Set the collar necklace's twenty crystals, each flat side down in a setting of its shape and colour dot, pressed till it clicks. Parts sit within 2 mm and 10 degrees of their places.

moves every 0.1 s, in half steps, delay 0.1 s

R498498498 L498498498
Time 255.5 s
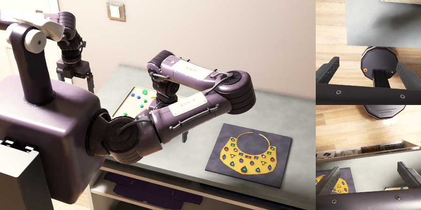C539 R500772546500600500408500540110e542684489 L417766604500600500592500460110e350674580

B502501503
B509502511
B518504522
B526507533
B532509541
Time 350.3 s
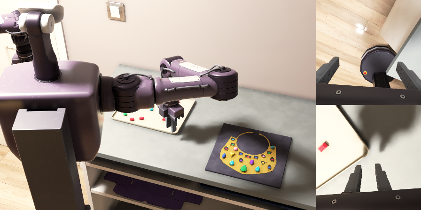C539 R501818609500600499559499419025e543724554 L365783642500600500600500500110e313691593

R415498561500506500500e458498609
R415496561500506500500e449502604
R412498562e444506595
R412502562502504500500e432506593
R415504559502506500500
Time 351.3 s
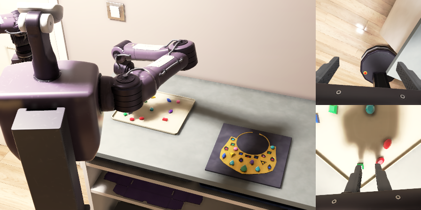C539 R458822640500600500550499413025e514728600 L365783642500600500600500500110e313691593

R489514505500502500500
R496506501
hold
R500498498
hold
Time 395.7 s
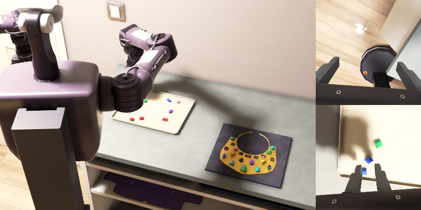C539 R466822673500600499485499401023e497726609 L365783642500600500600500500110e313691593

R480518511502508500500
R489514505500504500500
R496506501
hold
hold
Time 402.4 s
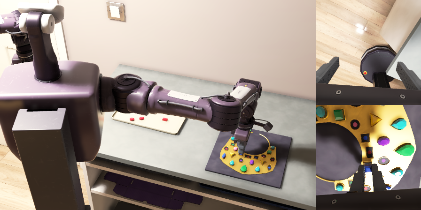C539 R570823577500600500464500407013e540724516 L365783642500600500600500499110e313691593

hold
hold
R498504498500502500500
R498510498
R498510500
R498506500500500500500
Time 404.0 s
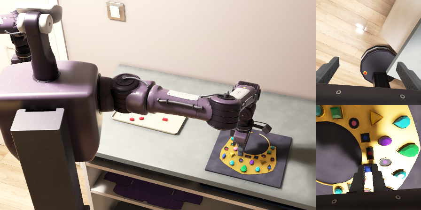C539 R569826578501600500463500407013e541725518 L365783642500600500600500499110e313691594

R498496498
R498492498
hold
R496492497
hold
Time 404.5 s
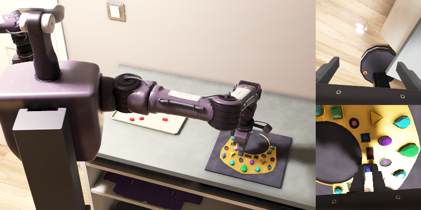C539 R570826578500600500463500407013e541725517 L365783642500600500600500500110e313691593

hold
hold
R498500498
R498502498500500500510
R498500498500500500505
hold
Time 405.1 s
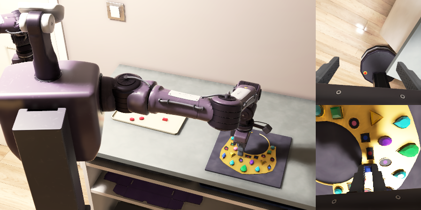C539 R569826578500600500463500407013e541725517 L365783642500600500600500499110e313691593

hold
hold
hold
hold
R498488498
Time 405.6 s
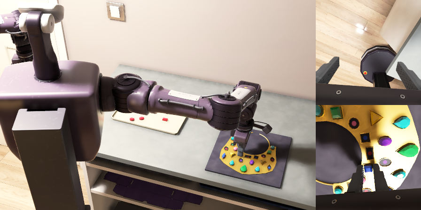C539 R569826578500600500463500407018e541725517 L365783642500600500600500499110e313691593

R496476499
R490470503
R479472509500498500508
R463478519500496500500
R447484529500496500500
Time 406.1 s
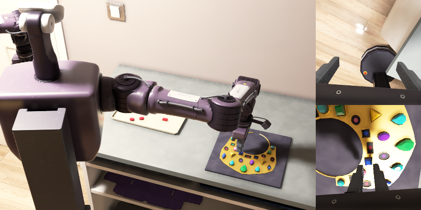C539 R567821579500600500464500407018e540724516 L365783642500600500600500499110e313691593

R430488541500496500500
R417492547500496500500
R410496550500494500500
R410498550
R412498548500496500500
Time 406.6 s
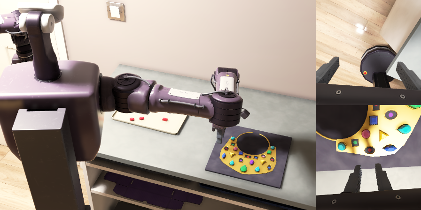C539 R548818591500600500468500405026e542724522 L365783642500600500600500500110e313691593

R412498548500494500500
R412498550500494500500
R412498550500496500500
R412498550500496502500
R410498548500494502500
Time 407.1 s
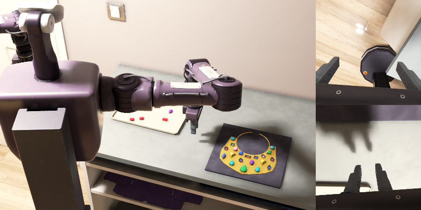C539 R524818605501600500472500404026e544723539 L365783642500600500600500499110e313691593

R410498548
R412496550502496500500
R412496550502494500500e474496597
R412498548500494500500e465492602
R412500550500496500500
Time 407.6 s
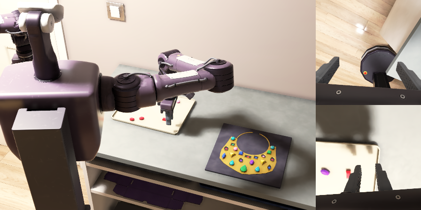C539 R500818619500600500477500403026e541723564 L365783642500600500600500500110e313691593

R414504549500496500500
R423510542500494500500
R434514535502494500500
R452518526502496500500
R465518519
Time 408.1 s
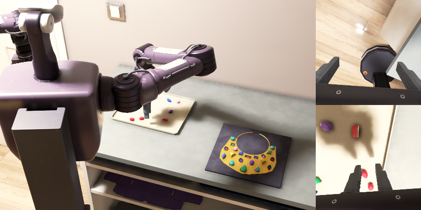C539 R478821632500600500481500402026e528724586 L365783642500600500600500499110e313691593

R478518511500498500500
R489514505
R496506499502498500500
hold
R500500498
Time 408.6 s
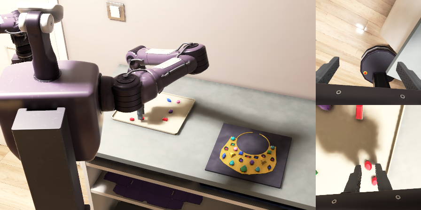C539 R472825635500600500483500401026e524726591 L365783642500600500600500499110e313691593

hold
hold
R502506498
R502512500
R502512498
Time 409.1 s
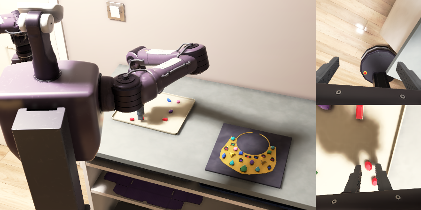C539 R473826635500600500483500401026e524727591 L365783642500600500600500499110e313691593

R500506498
R500502498
hold
R500498498500500500474
hold
hold
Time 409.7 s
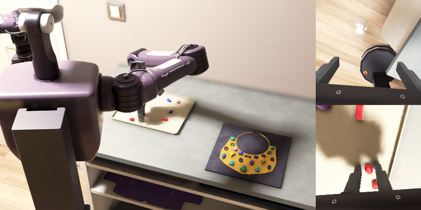C539 R473828635500600500484500401026e524727591 L365783642500600500600500499110e313691593

hold
hold
hold
hold
R498486498
R501474496e500484502
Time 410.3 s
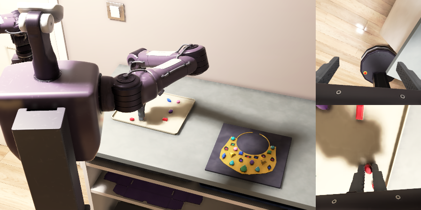C539 R473828635500600500484500401014e524727591 L365783642500600500600500499110e313691593

R509468493500496500500
R520468487500490500500
R536472477500484500500
R555478469500480500500
R575486458498478500500
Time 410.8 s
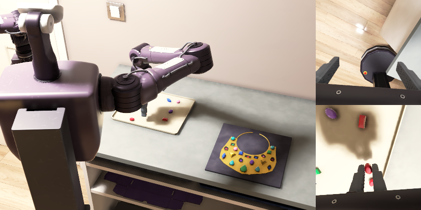C539 R477820633500600501491501400014e528723587 L365783642500600500600500499110e313691593

R588490452498476500500
R592496448500476500500
R592498448500478500500
R592498448500478500500
R592498448500478500500
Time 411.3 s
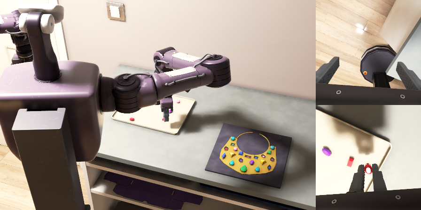C539 R501818621500600500512500401014e540723564 L365783642500600500600500499110e313691593

R592498448500478500500
R590498448500478498500
R590500448500478498500
R592500448500476500500
R592498450500476500500
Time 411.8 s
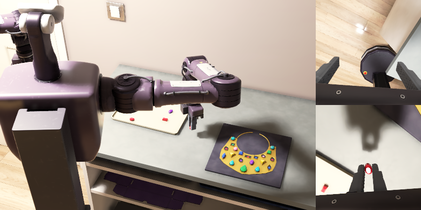C539 R527818607500600500533500406014e544724540 L365783642500600500600500499110e313691593

R590498450500478498500e493508449
R590498448500478498500e492510454
R590498448500478500500e493504463
R590498448500478500500e495500475
R592498448500476498500e497498481
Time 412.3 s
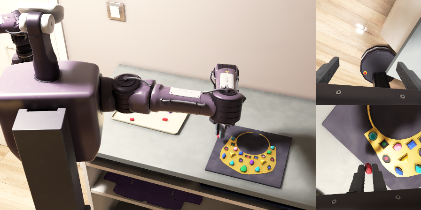C539 R553818593499600500553500415014e543725524 L365783642500600500600500499110e313691593

R592498450500476498500
R590498450500478500500
R590500450500478498500
R588502450500476498500
R579506455500476498500
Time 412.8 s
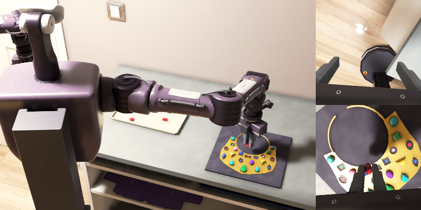C539 R579819579499600500570500428014e542723521 L365783642500600500600500499110e313691593

R566508463500478498500
R551510471500480500500
R535512479500482500500
R520510487500486498500
R509506491500492498500
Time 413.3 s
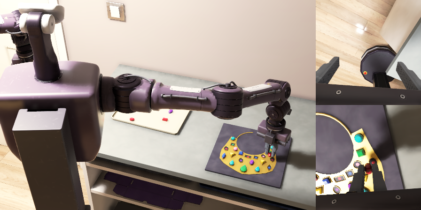C539 R597822570499600500584500445014e543722528 L365783642500600500600500499110e313691593

R503504494
hold
hold
hold
R498504498
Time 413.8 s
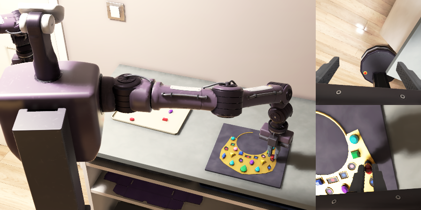C539 R598823569500600500585500447014e544722528 L365783642500600500600500499110e313691593

R498510498500498500500
R498510498
R498506498
R498504500
R498504500
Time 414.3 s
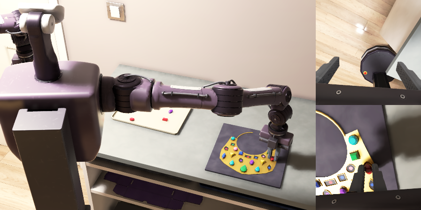C539 R598826569500600500585500448014e544723530 L365783642500600500600500499110e313691593

R496506497
R496512497
R496516497
R498518498
hold
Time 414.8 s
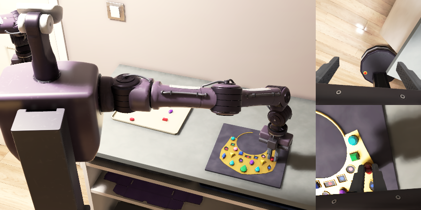C539 R598826569501600500585500448014e544723530 L365783642500600500600500499110e313691593

R498516498
R498510498
R498502498
R498496498
R498492498
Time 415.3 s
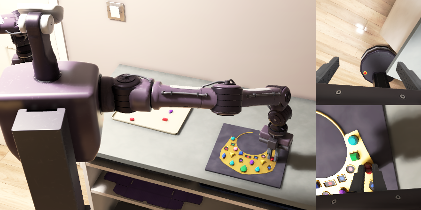C539 R598826569500600500585500448014e544723530 L365783642500600500600500499110e313691593

R496492497
hold
hold
hold
hold
hold
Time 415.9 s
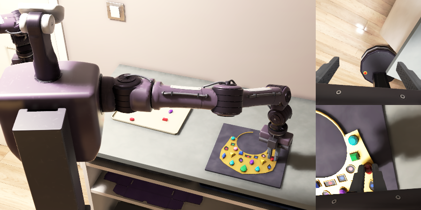C539 R598826569500600500585500448014e544722530 L365783642500600500600500499110e313691593

R498498498
R498502498500500500510
R496500497500500500505
R496498497
hold
R498496498
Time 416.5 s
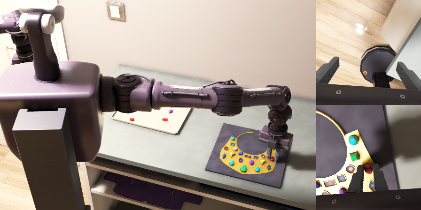C539 R598826569500600500585500448018e544722530 L365783642500600500600500499110e313691593

R498486498
R496476499
R489472505500502500500
R480474511500504500506
R464478525500508500500
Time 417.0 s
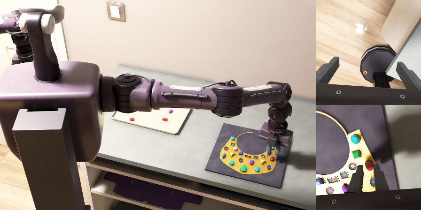C539 R597822570500600500585500448019e543722528 L365783642500600500600500499110e313691593

R448482537500510500500
R432486551500510500500
R421492562500508500500e501508504
R416496565500508500500e504510513
R414496563500510500500
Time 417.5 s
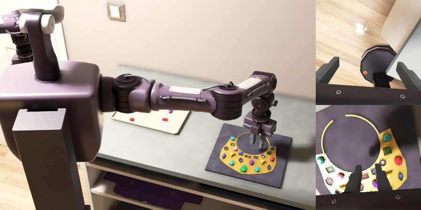C539 R582819582500600500581500441025e543722525 L365783642500600500600500500110e313692593

R414498563502510500500
R416500563502510500500
R416498565500508502500
R416498563500508502500
R414498563500510500500
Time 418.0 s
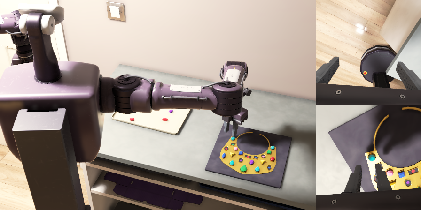C539 R559818600500600500575500434025e544723533 L365783642500600500600500499110e313692593

R414498563500510500500
R416498563500510500500
R416498563500510500500e495500576
R414498565500508500500e491496581
R416498565502508500500e484496583
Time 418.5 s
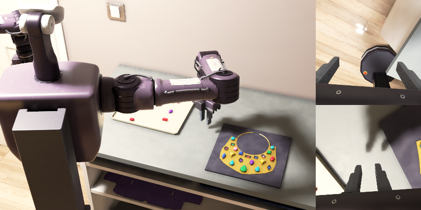C539 R536818618500600499568500427025e544724550 L365783642500600500600500499110e313691593

R416496565502510500500
R416496563500510500500
R416498563500508500500
R416498563500508500500
R414498563500510500500
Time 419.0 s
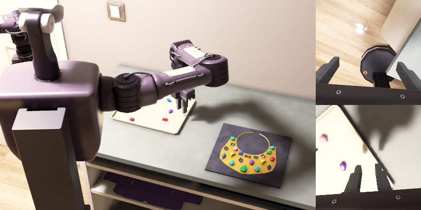C539 R513818637500600500562500421025e537724572 L365783642500600500600500500110e313691593

R414498563502510500500
R416498563502510500500e438492582
R416498563500510500500e428488579
R416498563500508500500e420498578
R419504561500508500500
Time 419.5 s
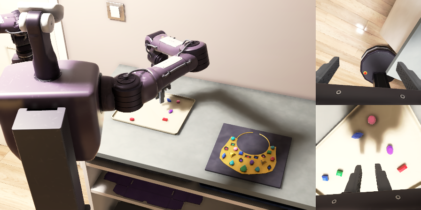C539 R490819655500600500554500416025e522724593 L365783642500600500600500500110e313691593

R428510554502510500500
R439516544502510500500
R453516534502508500500
R466518524502506500500
R480516513500506500500
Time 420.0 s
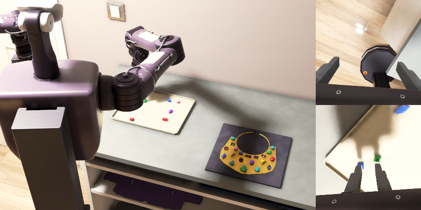C539 R471822669500600499546500411025e503727607 L365783642500600500600500500110e313691593

R491512507
R496508499
R500502498
R500498498502500500500
hold
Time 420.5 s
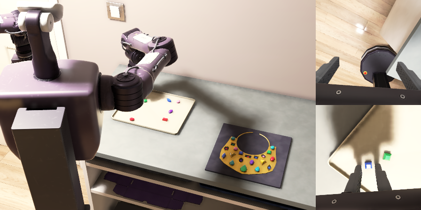C539 R468825672500600499544499410025e497730609 L365783642500600500600500499110e313691593

hold
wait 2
R503498496
R503498494
hold
hold
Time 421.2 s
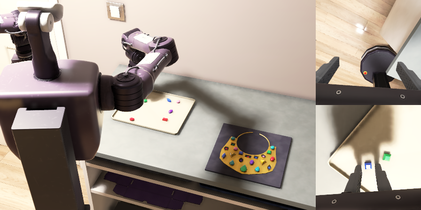C539 R468825672500600500544500410025e498729609 L365783642500600500600500499110e313691593

hold
R502506498
R502512498
R502512498
R500506498
R499502496
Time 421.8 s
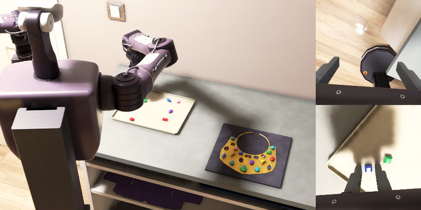C539 R469828672500600500544500410025e498731609 L365783642500600500600500499110e313691593

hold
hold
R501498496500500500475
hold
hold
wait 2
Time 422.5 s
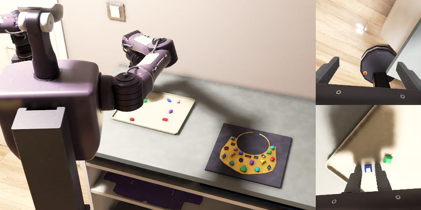C539 R469828672500600500544500410022e497731609 L365783642500600500600500499110e313691593

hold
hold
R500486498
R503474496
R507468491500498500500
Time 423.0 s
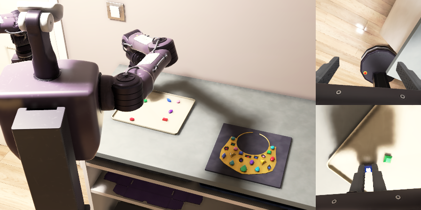C539 R469826672500600500544500410013e498730609 L365783642500600500600500500110e313691593

R517468482500496500500
R533472468500492500500e536468487
R549478456500488500500e550464475
R565484442500486500500
R574490432500486500500
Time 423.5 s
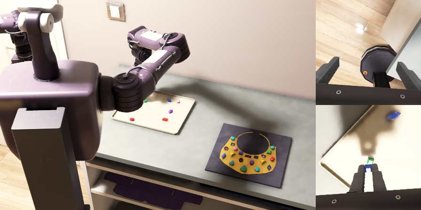C539 R477819665500600500551500414013e508723604 L365783642500600500600500499110e313691593

R579496426498486500500
R579498428498488500500
R579500428500488500500
R577498430500486500500
R577498430500486500500
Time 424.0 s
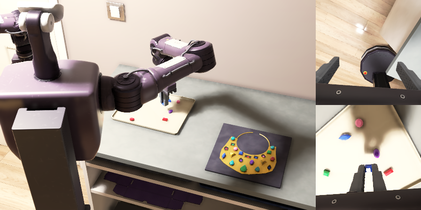C539 R499818645500600500561500421013e529721586 L365783642500600500600500499110e313691593

R579500430500488500500
R579500428500488500500
R577498430498486500500
R577498430498486500500
R577498430500488500500
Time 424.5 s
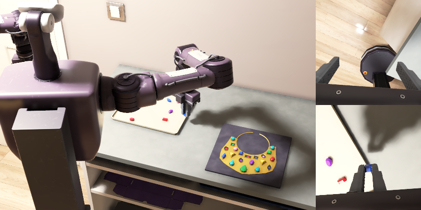C539 R521818626500600500571500430013e541721563 L365783642500600500600500499110e313691593

R577498430500488500500
R577498430500486498500
R577498430500486498500
R577498428500488500500e498512429
R577498428500488500500e495516435
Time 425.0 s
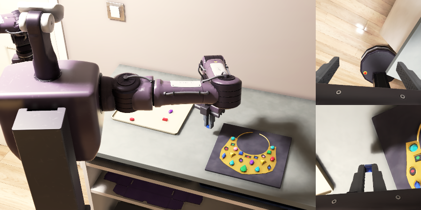C539 R543818607500600500579500439013e544723540 L365783642500600500600500499110e313691593

R577498430500486500500
R577498430500486500500
R577498428500488498500
R577500430500488498500
R574504432498486500500
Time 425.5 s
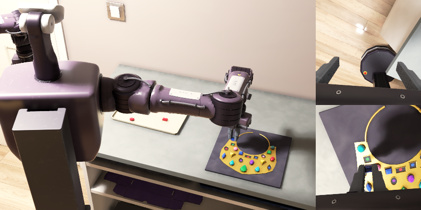C539 R565818588500600500586500449013e542726523 L365783642500600500600500499110e313691593

R565506439498486500500e499482492
R556508449500488498500
R542510461500488498500
R529512470500490500500
R517510482500492500500
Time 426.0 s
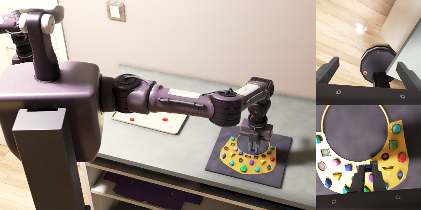C539 R581821574500600500592500460013e541723519 L365783642500600500600500499110e313691593

R510508489
R503504494500498498500
hold
hold
hold
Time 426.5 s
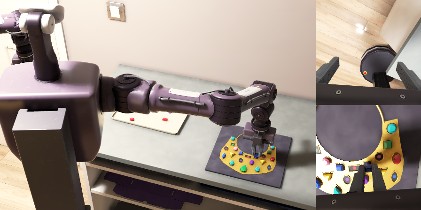C539 R583823572500600499593500463013e542722519 L365783642500600500600500499110e313691593

hold
hold
hold
R496498499
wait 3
R498504498
R498510498
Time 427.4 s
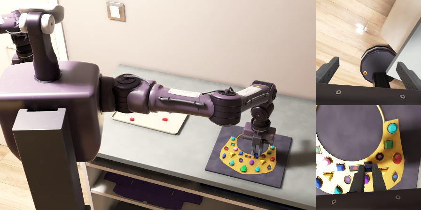C539 R583823572500600499593500463013e542722519 L365783642500600500600500499110e313691593

R498510498
R498506500502500500500
R498504500
R498504498
R496508497
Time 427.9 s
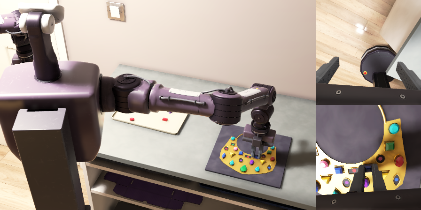C539 R583826572500600500593500463013e542722520 L365783642500600500600500499110e313691593

R496512497
R496516497
R498518498
R498518498
hold
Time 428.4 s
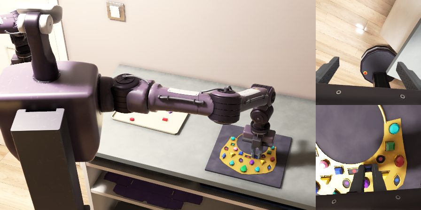C539 R583826572500600500593500463013e542722521 L365783642500600500600500500110e313691593

R498510498
R498502498
R498498498
R498492498
hold
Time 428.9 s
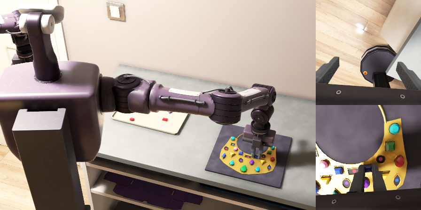C539 R583826572500600500593500463013e542722521 L365783642500600500600500499110e313691593

hold
hold
hold
hold
R498500498
R496502497500500500510
